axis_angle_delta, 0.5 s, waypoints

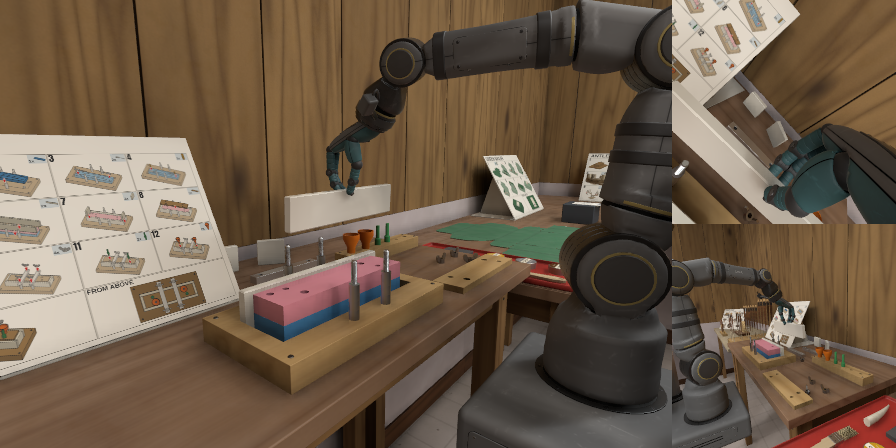R 427 103 178, 0 0 -100, 100 0 0, 7, tips 12 28 104, 20 48 105, 5 48 105. Base. Camera -6 598 238, 66 -73 -18, -74 -67 -1

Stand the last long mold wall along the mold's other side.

position: -10.2 9.5 -1.9; rotation: -0.27 0.88 -0.40 0.3; gripper: 0.0; thumb: 0.2 1.7 -0.6; index: -0.2 -0.9 -0.3; middle: -0.1 -0.8 -0.4
base: 0.0 0.1 -0.1
